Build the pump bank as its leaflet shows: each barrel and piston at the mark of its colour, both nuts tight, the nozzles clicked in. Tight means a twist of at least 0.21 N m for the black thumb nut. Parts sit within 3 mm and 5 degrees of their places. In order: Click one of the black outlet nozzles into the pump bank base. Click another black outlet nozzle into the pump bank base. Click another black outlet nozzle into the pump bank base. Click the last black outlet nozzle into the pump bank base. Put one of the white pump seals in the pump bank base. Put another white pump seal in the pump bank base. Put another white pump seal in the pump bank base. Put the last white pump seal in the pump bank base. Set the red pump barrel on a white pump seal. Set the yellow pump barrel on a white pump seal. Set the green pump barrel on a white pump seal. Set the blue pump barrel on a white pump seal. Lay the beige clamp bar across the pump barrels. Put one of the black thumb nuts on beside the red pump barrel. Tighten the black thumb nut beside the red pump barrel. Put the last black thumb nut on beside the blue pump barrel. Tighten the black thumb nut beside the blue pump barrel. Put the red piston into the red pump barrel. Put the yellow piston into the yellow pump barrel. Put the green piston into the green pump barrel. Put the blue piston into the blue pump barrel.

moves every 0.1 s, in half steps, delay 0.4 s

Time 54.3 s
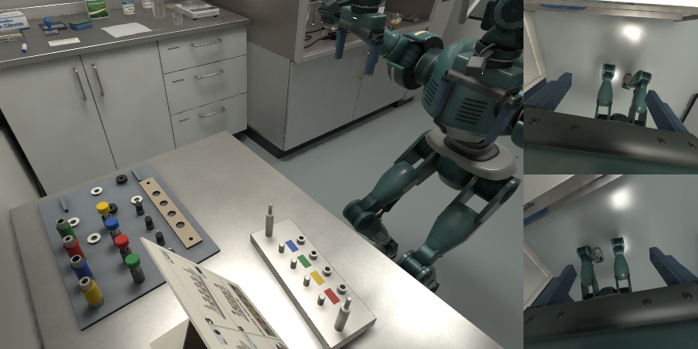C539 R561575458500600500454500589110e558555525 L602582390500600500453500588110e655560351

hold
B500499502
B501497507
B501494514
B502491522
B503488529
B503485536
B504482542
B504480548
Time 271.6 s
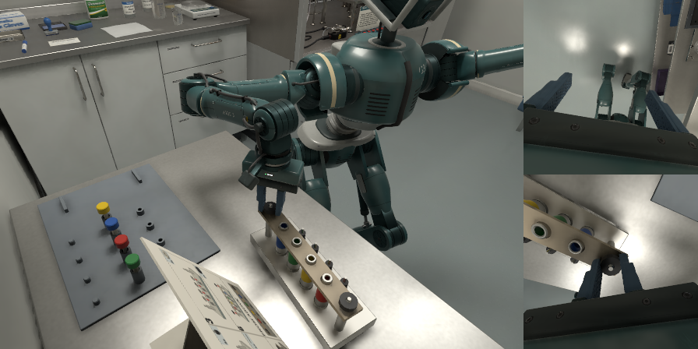C539 R507623370501600499410501543027e464586430 L660582415500600500406500465110e706560463

R501500502500542500500
R501500502500514500500
R498500501
hold
R498500501500504500514
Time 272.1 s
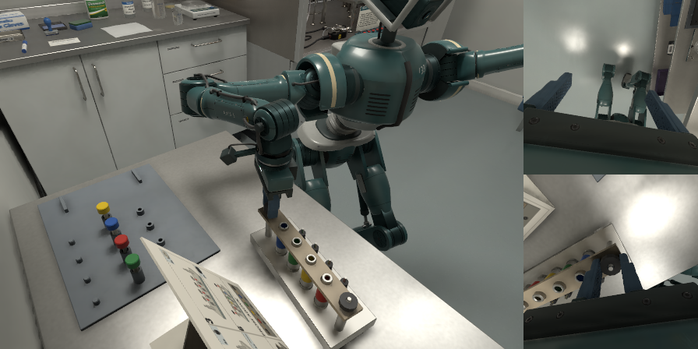C539 R507623371500600500481500598028e464587429 L660582415500600500406500465110e706560463

R498500501500502500510
hold
hold
R500488500
R500464500
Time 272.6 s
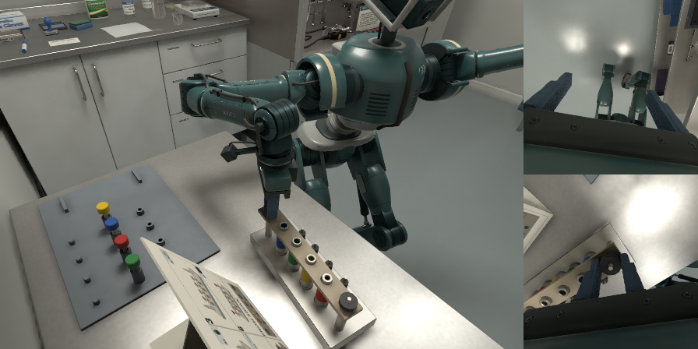C539 R507623371501600500487501599034e464586430 L660582415500600500406500465110e706560463

R489452496
R468456493501494502500
R441468487499488503500
R415486484499482503500
R399500481500476504500e489470538
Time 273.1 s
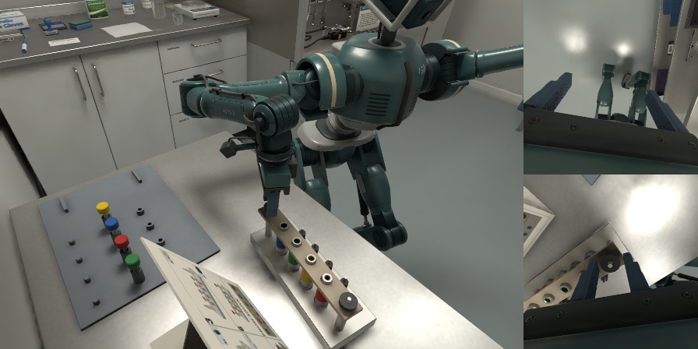C539 R507619371501600500487501599038e464588429 L660582415500600500406500465110e706560463

R393508479500472504500e492480530
R395510478499470503500
R395512478497470503500
R395514478498470505500
R395514478498470505500
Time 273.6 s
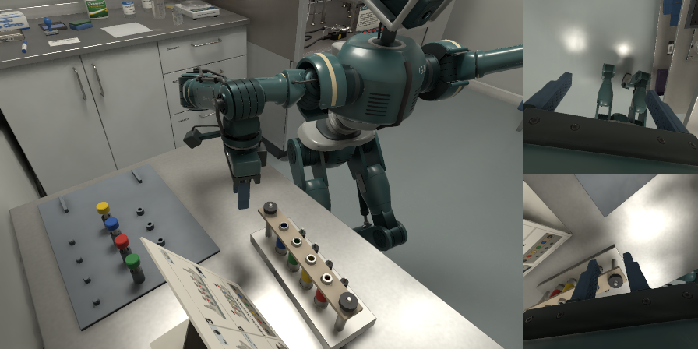C539 R489613367499600499473500596038e463584433 L660582415500600500406500465110e706560463

R395514478497470503500
R394514476495472504500
R399520476495474504500
R405528476497478503500
R424536482497484503500
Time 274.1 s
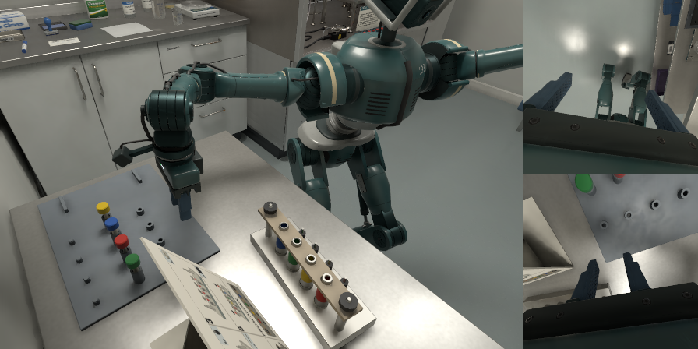C539 R460616361496600497447501585038e462582436 L660582415500600500406500465110e706560463

R453544489499490503500
R475532494
R491516495
hold
hold
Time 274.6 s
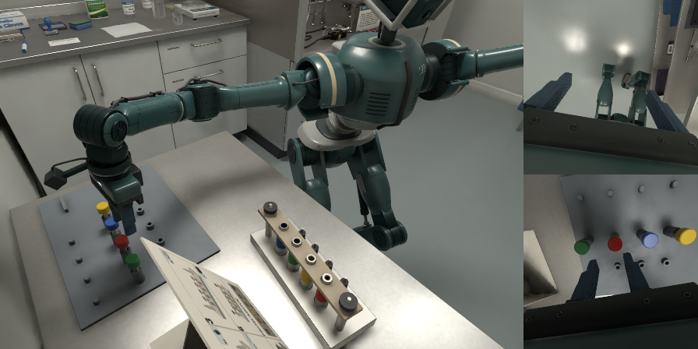C539 R434623356496600493430502571038e465589427 L660582415500600500406500465110e706560463

hold
hold
R503508501500498500500
R507516501
R505524502502498499500
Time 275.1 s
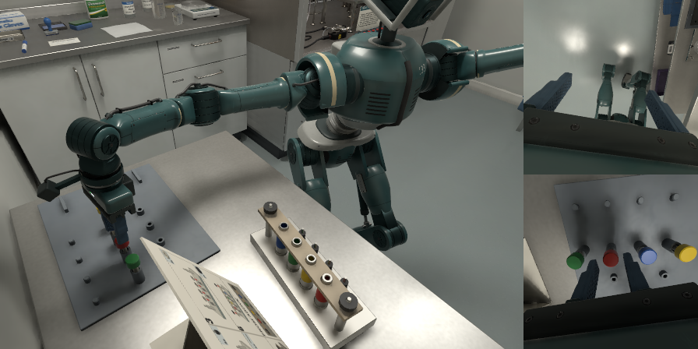C539 R430627355495600493429501570038e465590425 L660582415500600500406500465110e706560463

R503526501
R500524500
R498518501
hold
hold
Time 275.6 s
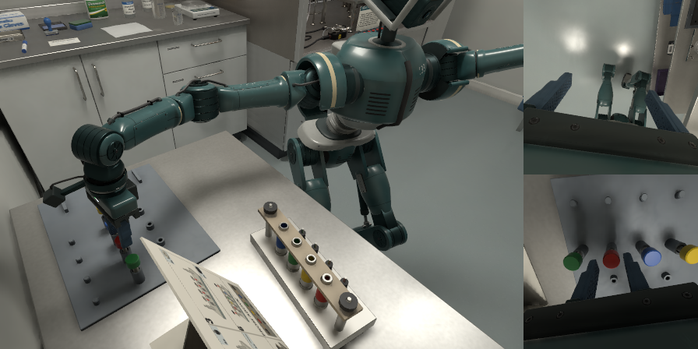C539 R431631356495600494428501569038e464589427 L660582415500600500406500465110e706560463

hold
R502500499500500500462
hold
R500500500
hold
hold
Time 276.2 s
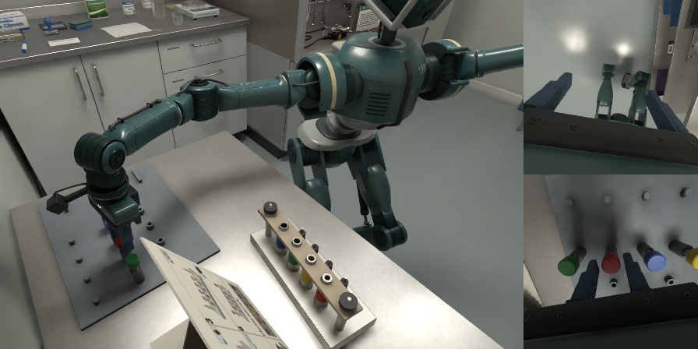C539 R431635356495600494428501569038e464588428 L660582415500600500406500465110e706560463

hold
R500488500
R500464500
R502438499498500501500
R505418497498498501500
R510424498
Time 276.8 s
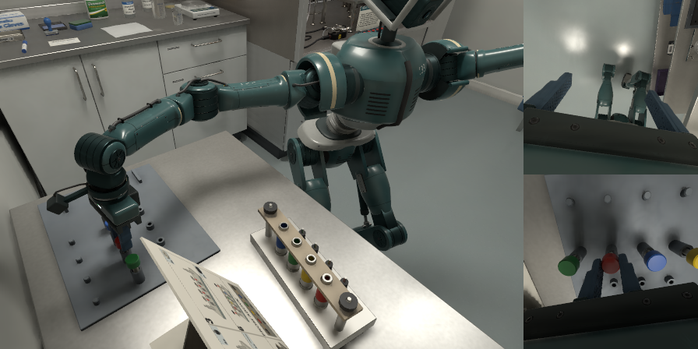C539 R431635356495600494428501569025e464588428 L660582415500600500406500465110e706560463

R516450497
R520468495503498501500
R522474494501496502500e506498489
R522476494500496500500e502484499 Le498498501
R522476494e499476503 Le498498501
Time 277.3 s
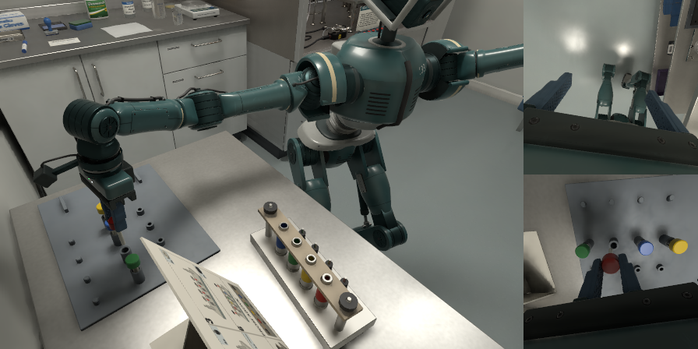C539 R433618355496600492427502568025e467592421 L660582415500600500406500465110e706560463

R537476489499496498500e498478505 Le500502500
R555480486499494498500e499482507
R561484485502494499500e499484503 Le500500500
R575488481502494499500e504486500
R592492475499492498500e505490491
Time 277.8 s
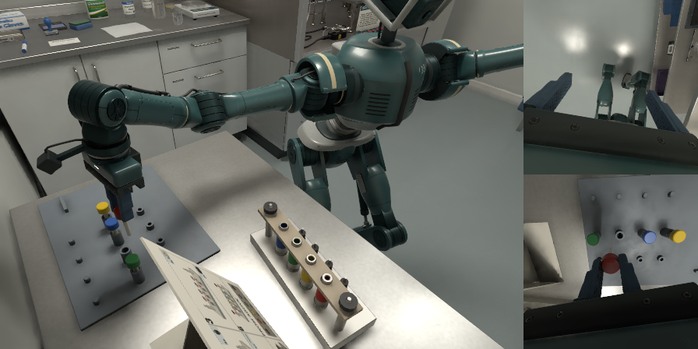C539 R438610354495600493425501566025e469590418 L660582415500600500406500465110e706560463

R602494473500490500500e509492482
R603494474502490499500e514492478
R603496474501488497500
R600496474499488498500
R600494474500490500500
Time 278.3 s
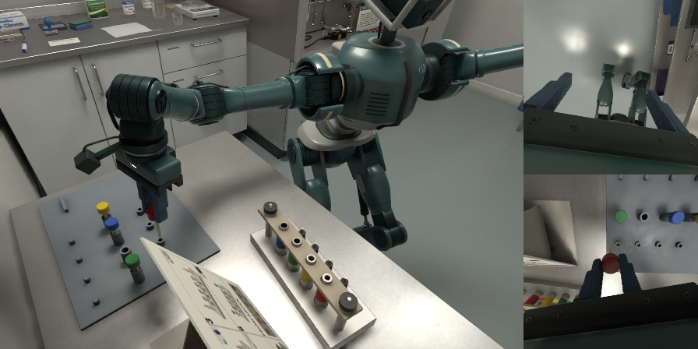C539 R458605349495600492421501561025e469586419 L660582415500600500406500465110e706560463

R602494473500490500500
R602494473500490500500
R600494474500490500500
R600494474500490500500e544482457
R599494472499492498500e546480461
